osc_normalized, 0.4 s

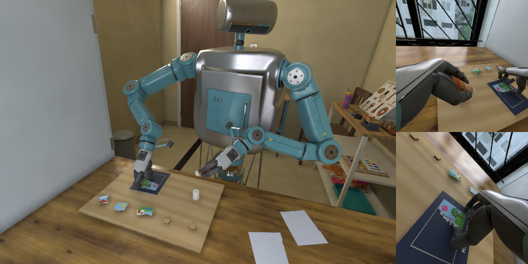R 453 -193 773, 0 1 -100, 98 22 0, 29, tips 15 16 107, 16 78 108, 6 43 71. L 364 31 877, 18 -72 -67, -97 -25 0, 16, tips 16 -30 124, 24 -61 125, 7 -61 125. Base. Camera 925 339 1299, -79 -48 -39, -53 85 3

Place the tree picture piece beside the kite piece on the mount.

[-0.001, 0.000, 0.018, 0.000, 0.000, 0.000, 0.37, 0.000, 0.000, 0.000, 0.003, -0.003, 0.000, 0.000, 0.000, 0.006, 0.000, 0.000, 0.000, 0.000, 0.000, 0.000, 0.98, 0.000, -0.010, -0.006, -0.005, 0.007, -0.003, 0.001, 0.003, -0.007, 0.000, 0.000, 0.000]
